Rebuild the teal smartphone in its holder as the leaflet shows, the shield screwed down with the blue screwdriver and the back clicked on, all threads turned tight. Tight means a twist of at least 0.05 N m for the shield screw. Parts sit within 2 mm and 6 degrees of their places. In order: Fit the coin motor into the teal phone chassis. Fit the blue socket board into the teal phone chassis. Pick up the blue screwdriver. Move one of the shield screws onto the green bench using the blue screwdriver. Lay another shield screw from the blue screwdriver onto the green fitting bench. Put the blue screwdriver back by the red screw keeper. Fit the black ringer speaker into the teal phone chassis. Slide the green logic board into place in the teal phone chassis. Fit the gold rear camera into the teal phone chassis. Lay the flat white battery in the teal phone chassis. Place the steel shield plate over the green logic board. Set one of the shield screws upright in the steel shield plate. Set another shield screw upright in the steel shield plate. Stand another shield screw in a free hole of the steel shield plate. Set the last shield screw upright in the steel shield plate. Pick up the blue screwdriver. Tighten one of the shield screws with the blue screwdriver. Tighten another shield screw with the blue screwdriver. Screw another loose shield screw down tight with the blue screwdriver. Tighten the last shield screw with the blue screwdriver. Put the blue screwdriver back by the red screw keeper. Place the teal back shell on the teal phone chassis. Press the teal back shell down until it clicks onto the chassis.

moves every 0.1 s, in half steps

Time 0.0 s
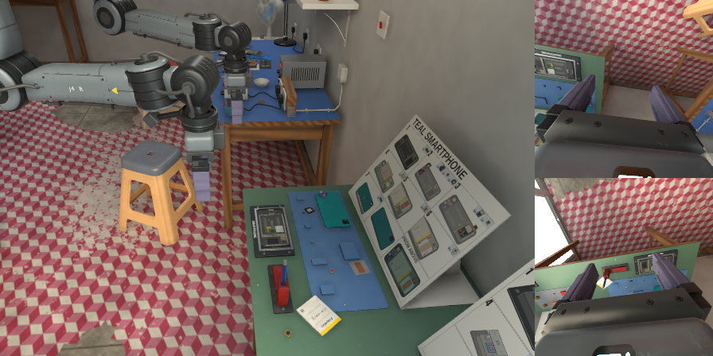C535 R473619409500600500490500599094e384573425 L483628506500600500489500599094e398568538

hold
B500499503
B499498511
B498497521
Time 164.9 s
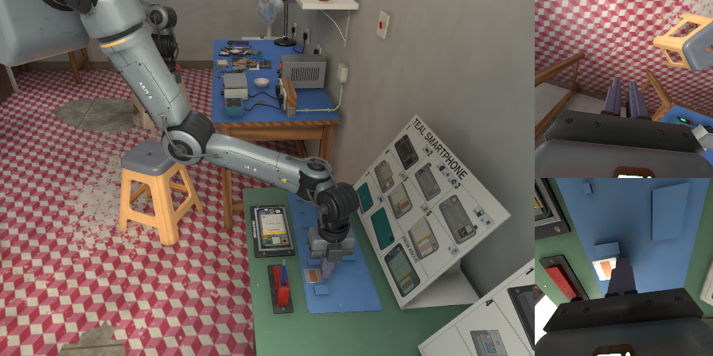C535 R541681406500600500600500510000e462607435 L420651566500600500469500595015e355554580

R489502499
R487502498
R487502498
R487502500500502500500
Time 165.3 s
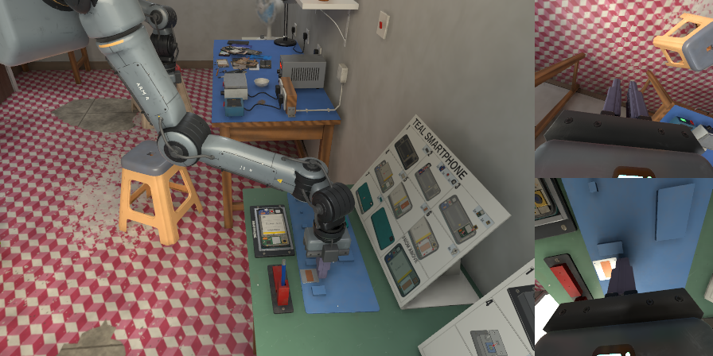C535 R538681406500600500600500510000e459608435 L420651566500600500469500595015e355554580

hold
R496502499
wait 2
R500500500
hold
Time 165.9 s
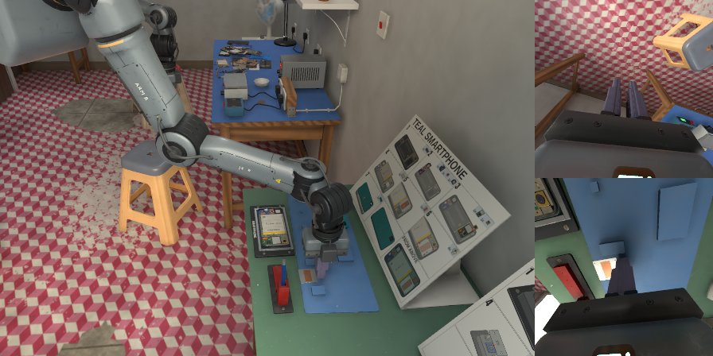C535 R538681406500600500600500509000e458609436 L420651566500600500469500595015e355554580

R502500499500504500500
R502500499500508500500
hold
hold
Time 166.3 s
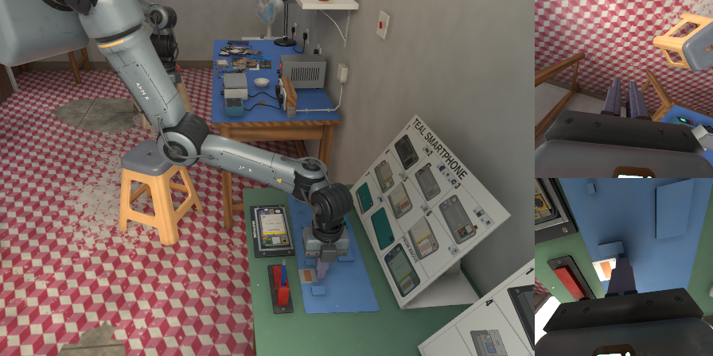C535 R538681406500600500600500505000e459609436 L420651566500600500469500595015e355554580

hold
R496502501
R494502500
R492500501
R491500499
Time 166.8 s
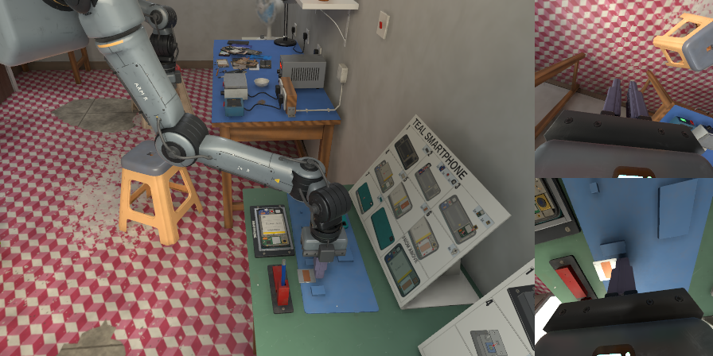C535 R537681406500600500600500506000e458609436 L420651566500600500469500595015e355554580

R494502500
R494500500
hold
hold
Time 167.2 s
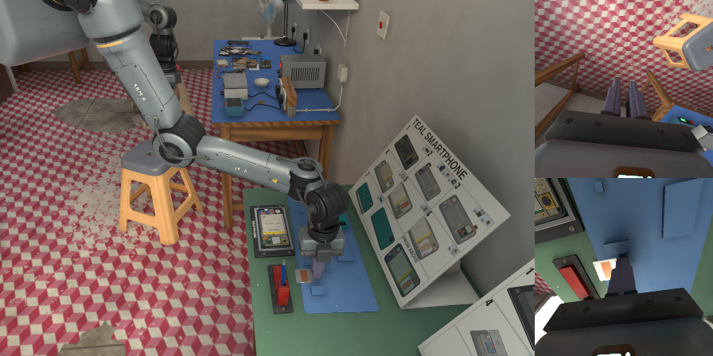C535 R536681406500600500600500505000e457610436 L420651566500600500469500595015e355554580

hold
R497500499
R496500499
R492502501
R492502501
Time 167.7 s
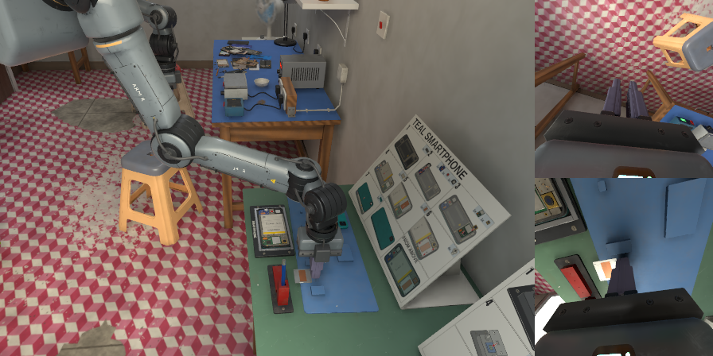C535 R535681406500600500600500506000e456610436 L420651566500600500469500595015e355554580

hold
R497500499
hold
hold
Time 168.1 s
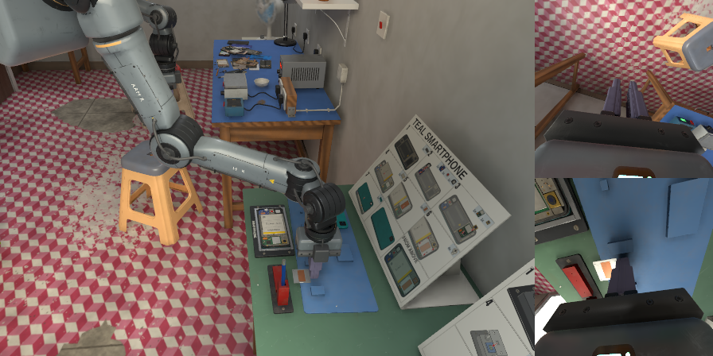C535 R534681406500600500600500506000e455610436 L420651566500600500469500595015e355554580

R502494499
R502486499500500500540
R497478499500490500540
R489474499501476502540
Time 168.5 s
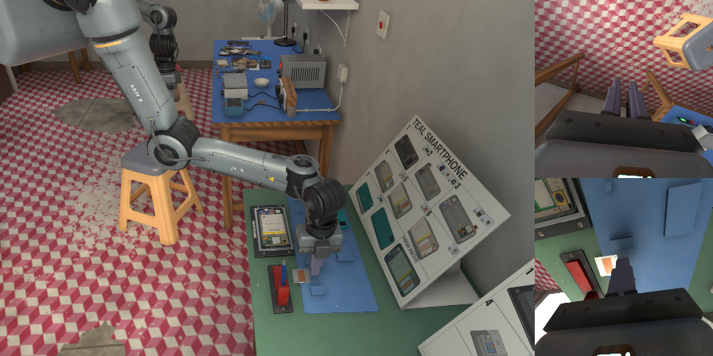C535 R534678405500600500599500511004e454610434 L420651566500600500469500595015e355554580

R480482498502450506540
R478494497503426509540
R477498495503416509528
R475498496503414509500
